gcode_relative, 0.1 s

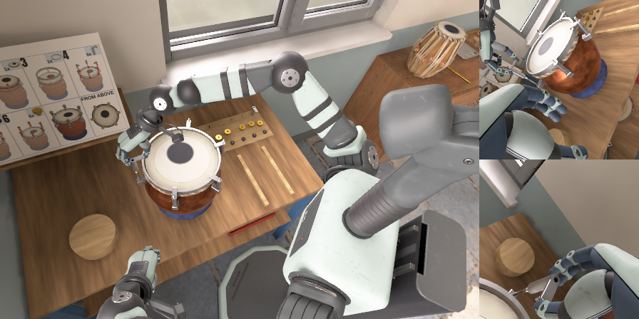R 605 12 328, 1 1 -100, 57 82 2, 30, tips 13 17 104, 20 61 106, 5 59 105, -8 36 46. L 397 242 322, -3 -1 -100, -51 86 0, 43, tips 13 -12 105, 20 -67 105, 5 -67 105, -8 -34 55. Base. Camera 246 316 1012, 13 -54 -83, -90 -42 13

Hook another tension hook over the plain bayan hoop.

T1 G91 G1 X-0.4 Y-0.1 Z-6.5 A0.0 B0.0 C-0.2 S15.0
T2 G91 G1 X0.0 Y0.0 Z0.0 A0.0 B0.0 C0.0 S43.1
